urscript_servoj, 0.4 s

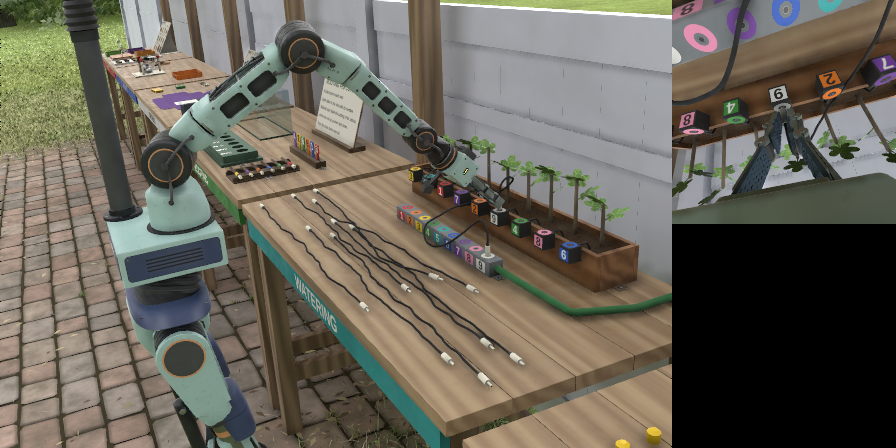R joints 19 51 13 88 -4 -2 -10, 776 -88 988, 71 1 -70, 0 100 1, 10. Torso joints 441. Base. Camera -161 -1485 1595, 32 87 -36, 92 -38 -9
servoj([0.3237, 0.8877, 0.2347, 1.5371, -0.0736, -0.0407, -0.1662])
rq_move(236)
set_torso([0.441])
set_base([0.000, 0.000, 0.0000])

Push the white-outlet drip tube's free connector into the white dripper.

servoj([0.2981, 0.9476, 0.2084, 1.4770, -0.0658, 0.0394, -0.1588])
rq_move(255)
set_torso([0.440])
set_base([0.000, 0.000, -0.0001])
